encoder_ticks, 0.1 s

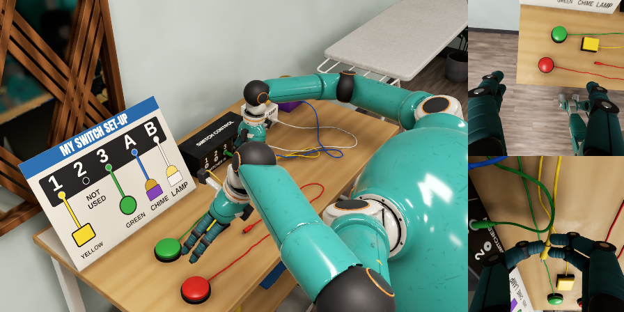R joints 98 46 -58 92 83 -92 -112, 541 -60 840, 2 12 -99, -100 4 -1, 4, tips 0 -10 130, 12 13 129, -12 9 131. L joints 95 142 -44 145 -62 69 -52, 327 351 1024, 39 1 -92, 1 -100 -1, 126, tips 0 75 145, 12 -74 147, -12 -74 147. Torso joints 382. Base. Camera -132 873 1725, 49 -63 -60, -79 -61 -1
3160,2566,1389,3094,2990,998,772,4,0,-10,130,12,13,129,-12,9,131,3130,3660,1546,3693,1348,2835,1453,126,0,75,145,12,-74,147,-12,-74,147,382,0,0,2048

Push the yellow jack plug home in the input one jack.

3164,2548,1392,3095,2960,998,957,0,0,4,119,12,4,124,-12,-6,123,3130,3660,1545,3693,1348,2835,1453,126,0,75,145,12,-74,147,-12,-74,147,382,0,0,2048
